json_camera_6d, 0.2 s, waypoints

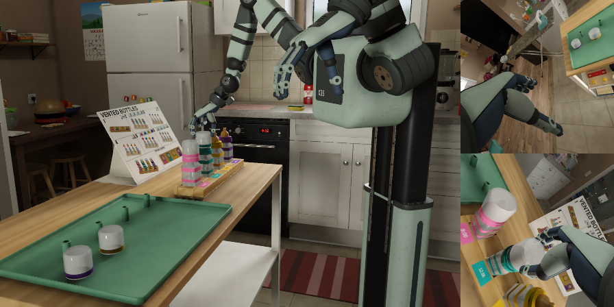R -94 -69 1441, 2 97 22, -100 3 -3, 48, tips 12 10 104, 20 72 105, 5 71 105, -9 36 47. L 121 -96 618, 2 97 23, 96 -7 25, 81, tips 13 10 103, 18 -89 104, 3 -90 105, -11 -90 102. Base. Camera 442, -1 -97 -23
{"right": {"position": [-0.094, -0.069, 1.441], "rotation": [0.033, 0.223, -0.974, -0.999, 0.029, -0.027], "gripper": 0.048, "thumb": [0.012, 0.010, 0.104], "index": [0.020, 0.072, 0.105], "middle": [0.005, 0.071, 0.105], "ring": [-0.009, 0.036, 0.047]}, "left": {"position": [0.121, -0.096, 0.618], "rotation": [-0.263, -0.214, 0.941, 0.965, -0.074, 0.253], "gripper": 0.081, "thumb": [0.013, 0.010, 0.103], "index": [0.018, -0.089, 0.104], "middle": [0.003, -0.090, 0.105], "ring": [-0.011, -0.090, 0.102]}, "base": [0.000, 0.000, 0.000]}

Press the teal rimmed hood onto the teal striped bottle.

{"right": {"position": [-0.094, -0.063, 1.442], "rotation": [-0.117, 0.228, -0.967, -0.993, -0.005, 0.119], "gripper": 0.035, "thumb": [0.016, 0.047, 0.093], "index": [0.018, 0.051, 0.102], "middle": [0.005, 0.052, 0.100], "ring": [-0.009, 0.036, 0.047]}, "left": {"position": [0.122, -0.096, 0.618], "rotation": [-0.263, -0.215, 0.940, 0.965, -0.073, 0.254], "gripper": 0.081, "thumb": [0.013, 0.010, 0.103], "index": [0.018, -0.089, 0.104], "middle": [0.003, -0.090, 0.105], "ring": [-0.011, -0.090, 0.102]}, "base": [0.000, 0.000, 0.001]}
